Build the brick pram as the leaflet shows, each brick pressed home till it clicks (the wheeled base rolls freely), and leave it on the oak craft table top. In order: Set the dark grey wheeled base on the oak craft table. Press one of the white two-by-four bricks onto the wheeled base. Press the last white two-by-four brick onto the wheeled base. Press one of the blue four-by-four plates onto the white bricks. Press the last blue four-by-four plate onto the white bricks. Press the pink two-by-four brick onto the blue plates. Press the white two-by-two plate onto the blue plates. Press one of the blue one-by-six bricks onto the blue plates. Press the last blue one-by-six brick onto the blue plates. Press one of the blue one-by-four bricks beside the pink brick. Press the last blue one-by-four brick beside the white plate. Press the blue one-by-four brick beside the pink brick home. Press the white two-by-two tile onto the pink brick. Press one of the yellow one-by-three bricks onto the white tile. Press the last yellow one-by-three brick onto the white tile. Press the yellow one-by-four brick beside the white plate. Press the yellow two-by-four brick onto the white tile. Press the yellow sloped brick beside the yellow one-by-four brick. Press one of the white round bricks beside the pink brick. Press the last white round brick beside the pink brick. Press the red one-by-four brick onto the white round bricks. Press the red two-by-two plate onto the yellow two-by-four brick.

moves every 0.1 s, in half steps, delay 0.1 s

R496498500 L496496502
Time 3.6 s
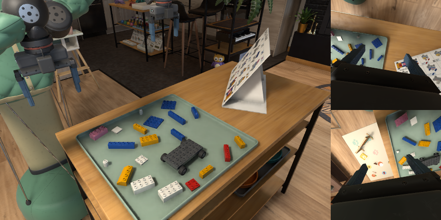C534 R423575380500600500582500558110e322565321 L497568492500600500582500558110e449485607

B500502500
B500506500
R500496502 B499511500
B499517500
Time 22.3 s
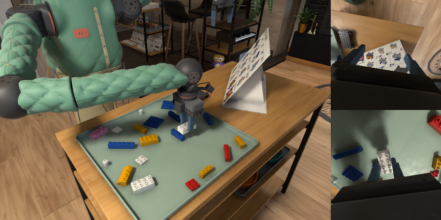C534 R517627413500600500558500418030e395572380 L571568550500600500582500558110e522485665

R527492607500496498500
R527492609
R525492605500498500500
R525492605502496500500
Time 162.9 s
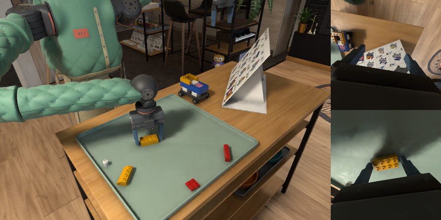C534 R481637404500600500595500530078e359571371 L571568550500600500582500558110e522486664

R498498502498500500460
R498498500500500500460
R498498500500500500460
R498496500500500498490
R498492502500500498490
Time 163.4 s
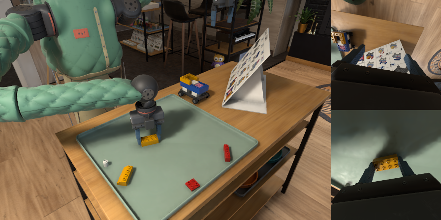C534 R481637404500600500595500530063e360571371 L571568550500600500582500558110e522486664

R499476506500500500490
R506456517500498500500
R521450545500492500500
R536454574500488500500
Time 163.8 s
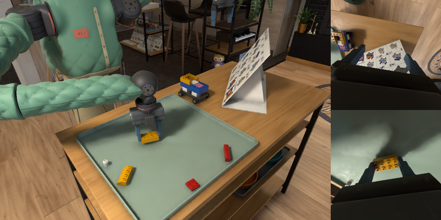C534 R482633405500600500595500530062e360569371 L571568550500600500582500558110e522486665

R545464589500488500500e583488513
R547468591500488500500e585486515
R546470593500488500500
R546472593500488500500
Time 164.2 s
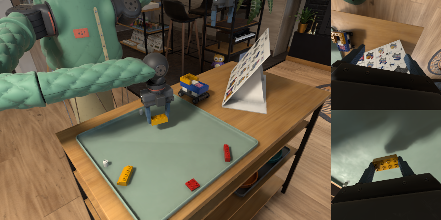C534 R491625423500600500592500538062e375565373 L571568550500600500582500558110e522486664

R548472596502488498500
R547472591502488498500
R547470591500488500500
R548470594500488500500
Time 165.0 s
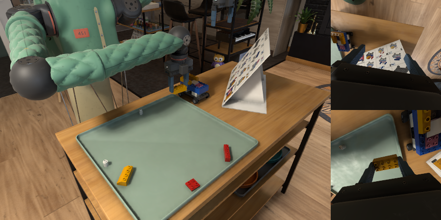C534 R512614463500600500584500554062e412561386 L571568550500600500582500558110e522485664

R546476593500488500500
R545482589500488500500
R536488574500490498500
R530496561500492498500
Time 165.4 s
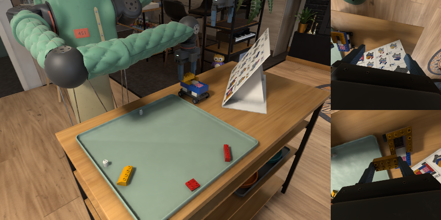C534 R523610482500600500579501561062e429558398 L571568550500600500582500558110e522485664

R518504540
R508510523500498500500
R501508508
hold
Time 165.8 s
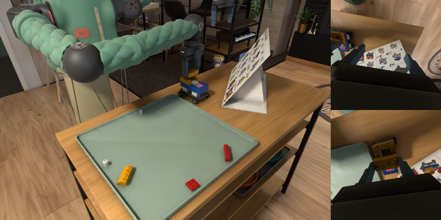C534 R528611492500600500577500564062e437559404 L571568550500600500582500558110e522485664

hold
hold
R500502498
R502508496
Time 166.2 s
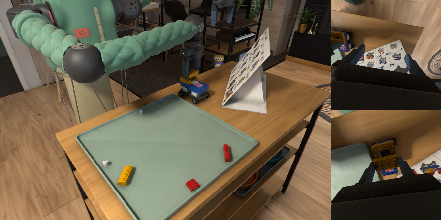C534 R528611492500600500576500564062e437559404 L571568550500600500582500558110e522485664

R500510496
R498504498
R498502500
hold
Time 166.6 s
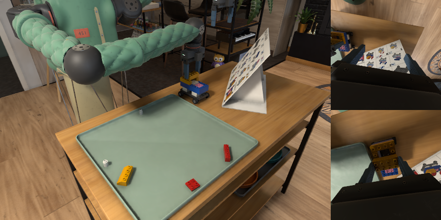C534 R528613491500600500576500564062e437560404 L571568550500600500582500558110e522485664

R496500500
R496500500
R498500500
R498502500
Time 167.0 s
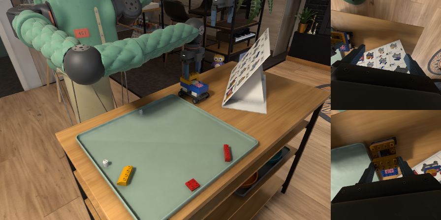C534 R528614491500600500577500564062e437560404 L571568550500600500582500558110e522485664

R498508502
R498514502
R496518500
R498518500
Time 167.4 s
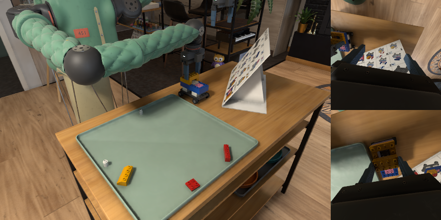C534 R528615491500600500577500564063e437561404 L571568550500600500582500558110e522485664

hold
hold
R496518502
R496518502
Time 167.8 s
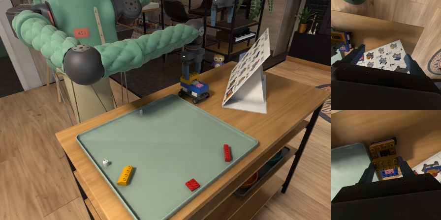C534 R528615491500600500577500564063e437561404 L571568550500600500582500558110e523486664

hold
hold
R496506502
R496498502500500500514
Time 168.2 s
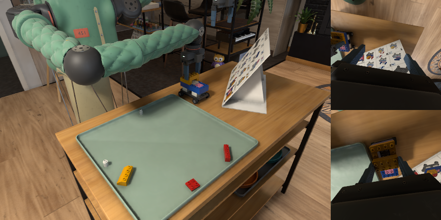C534 R528615491500600500576500564063e437561404 L571568550500600500582500558110e523486664

R496496500500500500510
hold
R496494502
R496490502
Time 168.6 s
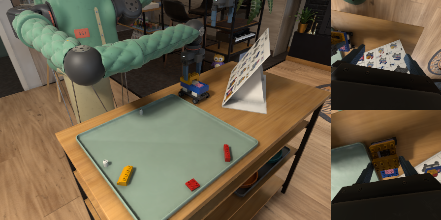C534 R528615491500600500576500564072e437561404 L571568550500600500582500558110e522486664

R498472502
R496452496500502500500
R486452476500516500500
R473468453500530500500
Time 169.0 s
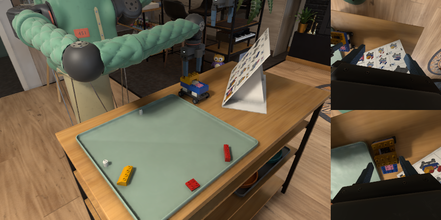C534 R528608490500600499578500563072e437558404 L571568550500600500582500558110e522485664

R465486436502538500500
R461500431502540500500
R461508431500538500500
R463510430498538500500
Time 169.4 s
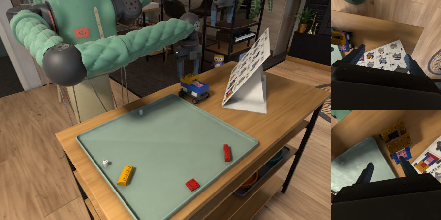C534 R521607477500600500592500539072e427557396 L571568550500600500582500558110e522485664

R465510434500538500500
R461510431500540500500
R461510429500538500500
R463508432500538500500
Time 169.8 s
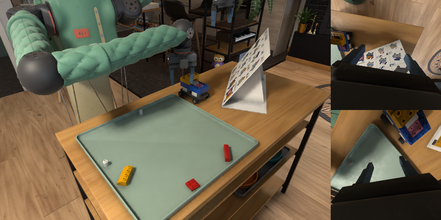C534 R514609462500600500599500511072e414559387 L571568550500600500582500558110e522485664

R463508430500538500500
R461510429500538500500
R463510432500538500500
R463510430500540500500
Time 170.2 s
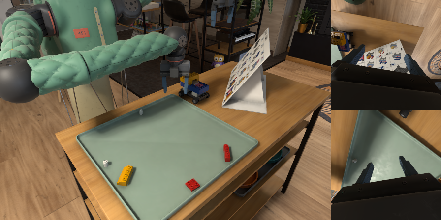C534 R506612447500600500599500483072e401560381 L571568550500600500582500558110e522486664

R463510430500538500500
R461510431500538500500
R461510431500538502500
R463508432500538502503
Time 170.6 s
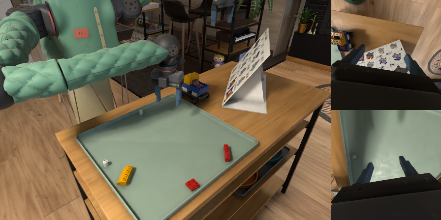C534 R499615432500600501590500456072e387562376 L571568550500600500582500558110e522486664

R463510430498538500500
R463510432498538500500
R461510429500540500500
R461510429500540500500
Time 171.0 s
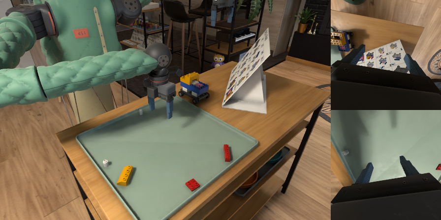C534 R491617417500600500573500432075e375564372 L571568550500600500582500558110e522486665

R463510432500538500500
R463510430500538500500
R463508432500536500500
R461508429498538500500
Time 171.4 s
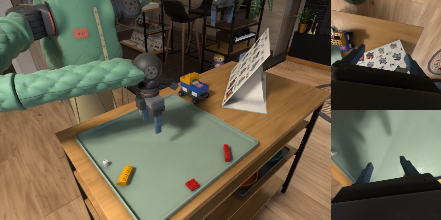C534 R484620402500600501551501414075e363566370 L571568550500600500582500558110e522486665

R461510429498538500500
R463510432500538500500
R463510432500538500500
R463510432500538500500
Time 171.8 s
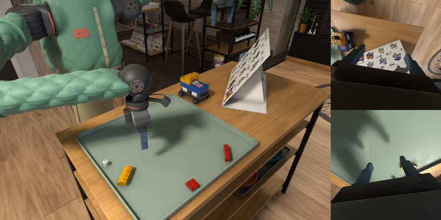C534 R476622387500600500525500403075e352567370 L571568550500600500582500558110e522486665

R461510429500540500500
R463510432500538500500
R465512434498536500500
R470514442498532500500
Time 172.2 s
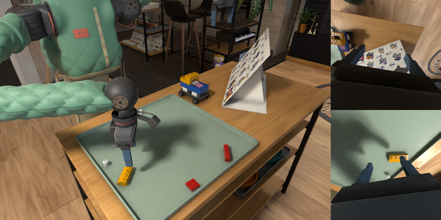C534 R469625372500600501497501400075e343568370 L571568550500600500582500558110e522486665

R476514459500524500500
R484514476500516500500
R493508491
R496500498498502500500
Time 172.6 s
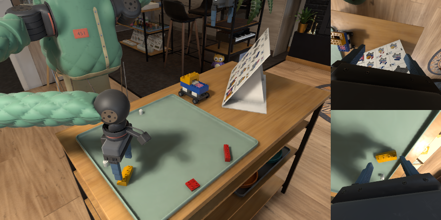C534 R465629364500600500481500402075e339570370 L571568550500600500582500558110e522486665

hold
R498498502
R498498502
hold
R498508500
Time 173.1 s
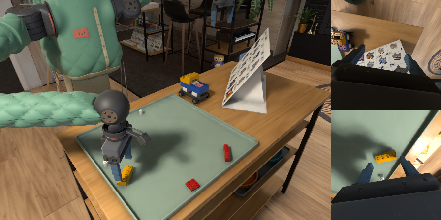C534 R465629364500600500481500402075e339570370 L571568550500600500582500558110e522486665

R498528500
R496538500
R496534500
R496522500
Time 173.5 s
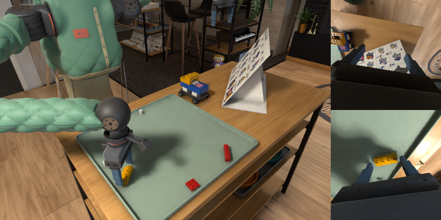C534 R465635364500600500481500402075e339572370 L571568550500600500582500558110e522486665

hold
R498498502
R498496502500500498460
R498498500500500498460
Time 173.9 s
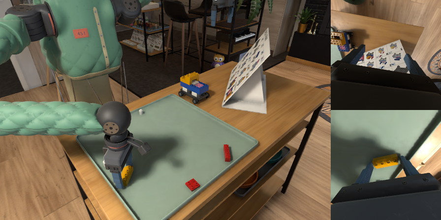C534 R465637364500600500481500402075e339573371 L571568550500600500582500558110e522486665

R498498500500500500460
R498498500500500500490
R500494502500502500490
R501476506500502500490
R504458517500504500500
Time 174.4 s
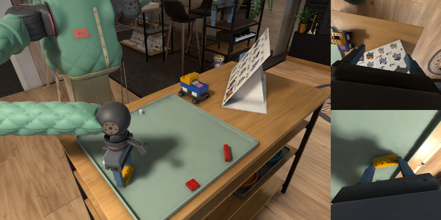C534 R465637364500600500480500402063e339573371 L571568550500600500582500558110e522486665

R517452546500508500500e525484497
R530460578500510500500e543486497
R538466593500512500500
R540474597502514500500
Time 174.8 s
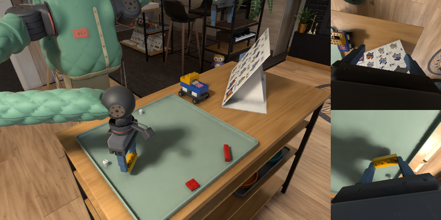C534 R469629373500600500475500403062e342570370 L571568550500600500582500558110e522486665

R542476599502514500500
R540478599500514500500
R540476601500514500500
R540476601500514500500
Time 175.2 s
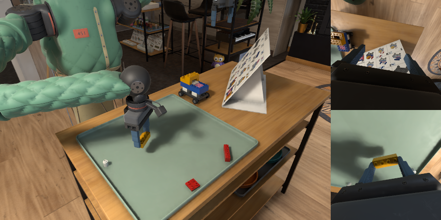C534 R478624394500600500465500406062e354570370 L571568550500600500582500558110e522486664

R540476597500514500500
R542476599500514498500
R540476597502514498500
R540476599502514500500
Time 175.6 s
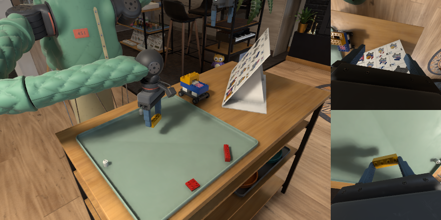C534 R487619415500600499456499410062e368571372 L571568550500600500582500558110e522486664

R540476597500514500500
R542476599500514500500e588494523
R540476597500512500500
R540476599500512500500
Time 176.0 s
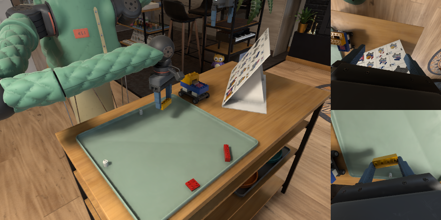C534 R496615436500600500446500416062e386570376 L571568550500600500582500558110e522485664

R540476599500514498500
R538476597502514498500
R538476597502514500500
R540476597500514500500
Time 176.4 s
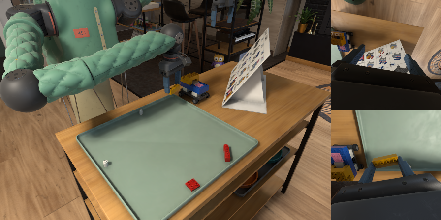C534 R505610457500600500438500421062e404569383 L571568550500600500582500558110e522485664

R540478597500514500500
R540480597500514498500
R540484599500512498500
R537488590500512500500
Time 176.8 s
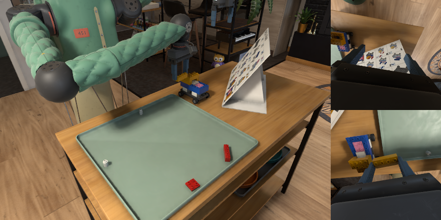C534 R514606478500600500430500428062e422567394 L571568550500600500582500558110e522485664

R532494580500512500500
R523500563500510498500
R514508542500506498500
R506512521
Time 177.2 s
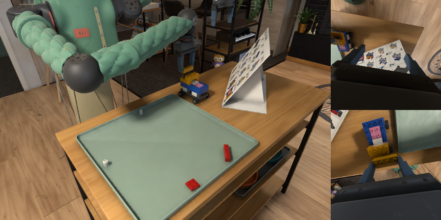C534 R522605495500600500424500435062e436567404 L571568550500600500582500558110e522485664

R501508508
hold
R498496502
hold
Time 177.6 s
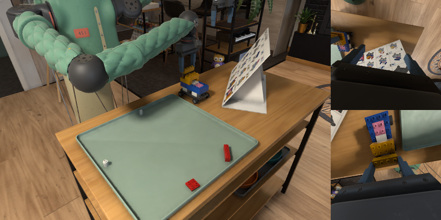C534 R523607497500600500424500435062e437568406 L571568550500600500582500558110e522485664

hold
R498498500500502500500
R498502500
R496512500
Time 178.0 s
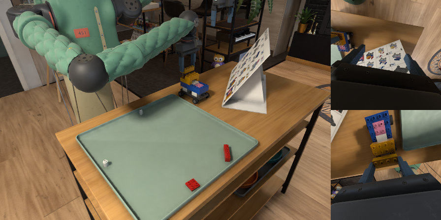C534 R523608498500600500423500436062e438568406 L571568550500600500582500558110e522485664

R496516502
R498518502
R498514500
R498510498
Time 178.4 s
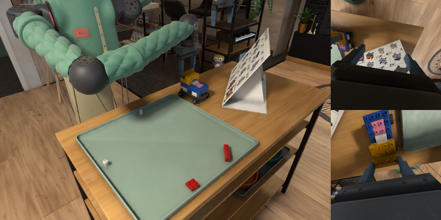C534 R523611498500600500423500436062e437570406 L571568550500600500582500558110e522485664

R498504500
R498502500
R498502500
R498502500
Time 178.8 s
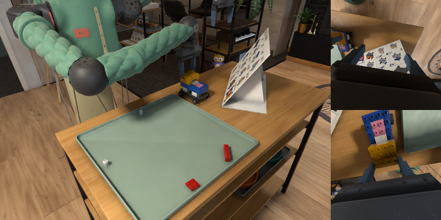C534 R523613497500600500423500436062e437571406 L571568550500600500582500558110e522485664

hold
R496500500
hold
R498502502
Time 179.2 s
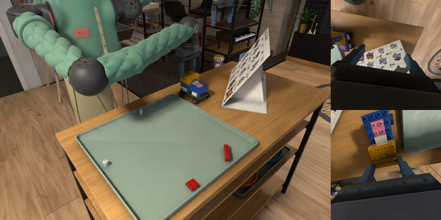C534 R523614497500600500423500436062e437571406 L571568550500600500582500558110e522485664

hold
hold
R498504500
hold
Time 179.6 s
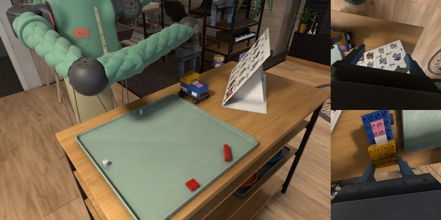C534 R523614497500600500423500436062e437571406 L571568550500600500582500558110e522485664

hold
hold
R498496502
R498492502
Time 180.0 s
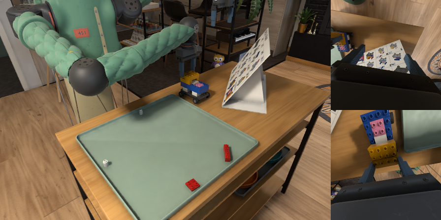C534 R523614497500600500423500436062e437571406 L571568550500600500582500558110e522485664

hold
R496494500
hold
hold
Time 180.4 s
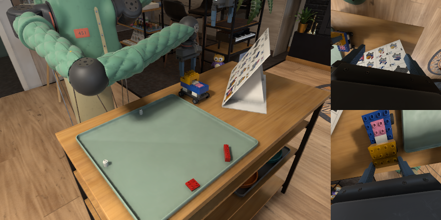C534 R523613497500600500423500436062e437571406 L571568550500600500582500558110e522485664

hold
R498500500
R498502500
R498502500
R496500500
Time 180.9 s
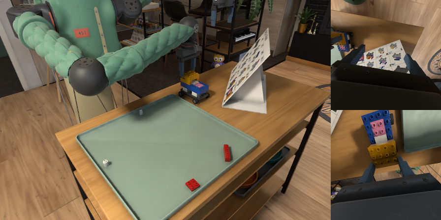C534 R523613497500600500423500436062e437571406 L571568550500600500582500558110e522485664

R496500502
R498502502
hold
hold
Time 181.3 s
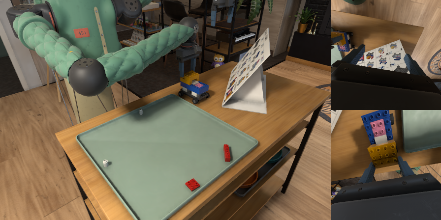C534 R523614497500600500423500436062e437571406 L571568550500600500582500558110e522485664

hold
hold
hold
hold
